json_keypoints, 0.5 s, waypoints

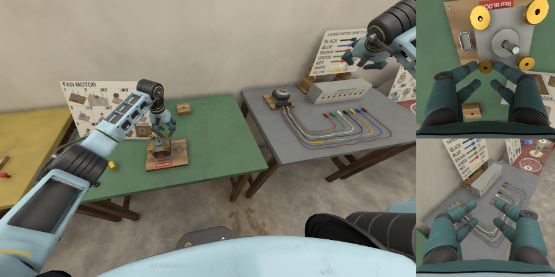R 523 -609 1239, 47 -67 -57, -82 -58 0, 28, tips 18 -22 131, 19 22 131, -19 22 131, -19 -23 131. L 584 109 940, 0 0 -100, 10 100 0, 24, tips 19 20 131, 19 -20 131, -19 -16 130, -19 17 129. Base. Camera 128 -15 1444, 60 -10 -79, -17 -99 0
{"right": {"points": [466.1, -529.1, 1307.7, 542.6, -595.5, 1239.0, 503.2, -623.3, 1239.0], "thumb": [18.4, -22.1, 130.8], "index": [18.6, 22.3, 131.2], "middle": [-18.6, 22.2, 130.6], "ring": [-18.6, -22.6, 130.8]}, "left": {"points": [584.4, 109.4, 1060.4, 586.0, 130.9, 940.3, 581.7, 87.1, 940.5], "thumb": [18.7, 20.0, 130.7], "index": [18.6, -20.1, 130.8], "middle": [-18.6, -16.4, 129.7], "ring": [-18.6, 16.8, 129.4]}, "base": [0.0, 0.0, 0.000]}

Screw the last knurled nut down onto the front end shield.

{"right": {"points": [466.2, -528.9, 1308.0, 542.5, -595.4, 1239.2, 503.3, -623.1, 1239.2], "thumb": [18.3, -22.3, 130.9], "index": [18.6, 22.2, 131.3], "middle": [-18.6, 22.5, 130.7], "ring": [-18.6, -21.8, 130.7]}, "left": {"points": [583.6, 106.0, 1060.2, 586.2, 117.4, 940.2, 581.1, 95.4, 940.2], "thumb": [18.6, -3.6, 119.7], "index": [18.6, 16.3, 110.7], "middle": [-18.6, 16.4, 111.2], "ring": [-18.6, -15.7, 111.6]}}
